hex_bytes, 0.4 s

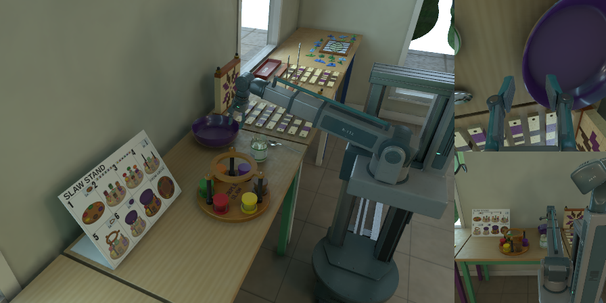R 45 852 1439, -16 98 8, -88 -18 45, 44. Base. Camera 971, 0 58 82, 100 0 0

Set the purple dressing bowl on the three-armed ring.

7D07C098F8008008008A2800800800
